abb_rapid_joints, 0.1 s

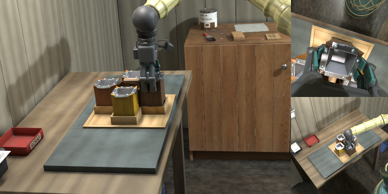R joints 138 53 45 117 -69 -79 -114, 640 -304 135, -2 -7 -100, 28 96 -7, 80. Torso joints 519. Camera 775 1278 727, -6 -92 -38, -99 10 -8
MoveAbsJ [137.8,52.9,44.5,116.5,-69.4,-78.8,-113.6], vmax, fine, tool0;
g_MoveTo 79.6;
Set_torso [518.8];

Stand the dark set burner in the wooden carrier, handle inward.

MoveAbsJ [137.0,55.4,44.5,117.3,-70.1,-76.6,-114.4], vmax, fine, tool0;
g_MoveTo 68.5;
